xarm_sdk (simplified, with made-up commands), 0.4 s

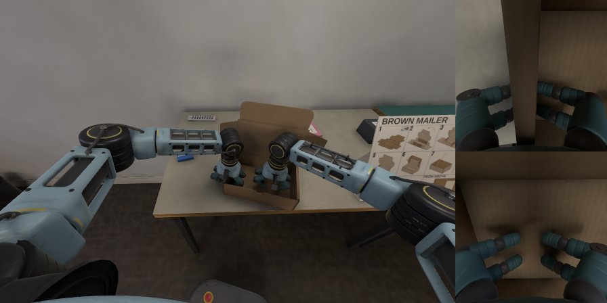R 507 -52 -4, 0 0 -100, 0 100 0, 26, tips 19 -21 109, 19 21 109, -19 21 109, -19 -21 109. L 480 112 -1, 0 4 -100, -1 -100 -4, 9, tips 19 13 108, 19 -13 108, -19 -13 108, -19 13 108. Base. Camera 129 21 553, 67 18 -72, 25 -97 0
right.set_servo_cartesian([506.9, -52.0, -4.2, 179.9, 0.0, 179.9])
right.set_gripper_position(196)
right.move_thumb(18.6, -20.6, 109.2)
right.move_index(18.6, 21.3, 109.1)
right.move_middle(-18.6, 21.4, 109.1)
right.move_ring(-18.6, -20.5, 109.1)
left.set_servo_cartesian([479.6, 111.5, -0.9, -177.7, -0.1, -0.4])
left.set_gripper_position(71)
left.move_thumb(18.6, 12.6, 107.6)
left.move_index(18.6, -12.9, 107.9)
left.move_middle(-18.6, -12.9, 107.6)
left.move_ring(-18.6, 12.6, 107.8)
base.move(0.0, 0.0, 0.0)

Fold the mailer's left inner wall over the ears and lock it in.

right.set_servo_cartesian([507.7, -52.0, -10.0, 179.8, 0.0, 179.8])
right.set_gripper_position(215)
right.move_thumb(18.6, -21.1, 110.9)
right.move_index(18.6, 22.8, 110.2)
right.move_middle(-18.6, 22.0, 110.1)
right.move_ring(-18.6, -21.4, 110.0)
left.set_servo_cartesian([480.3, 111.4, 15.5, -177.3, -0.1, -0.3])
left.set_gripper_position(199)
left.move_thumb(18.6, 20.9, 108.7)
left.move_index(18.6, -21.5, 108.9)
left.move_middle(-18.6, -21.3, 108.6)
left.move_ring(-18.6, 20.9, 108.8)
base.move(0.0, 0.2, 0.0)
